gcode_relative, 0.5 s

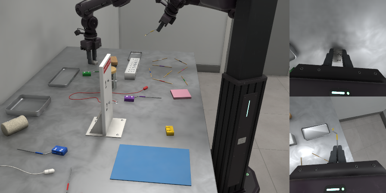R 428 163 163, 56 19 -81, 67 -68 30, 2. L 452 547 15, 0 0 -100, 53 -85 0, 24. Base. Camera -1039 897 563, 82 -36 -45, -40 -92 2

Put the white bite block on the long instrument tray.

T1 G91 G1 X-0.5 Y2.2 Z-0.3 A0.4 B-2.3 C1.0 S0.0
T2 G91 G1 X0.6 Y-0.6 Z33.2 A0.0 B0.0 C0.0 S0.5
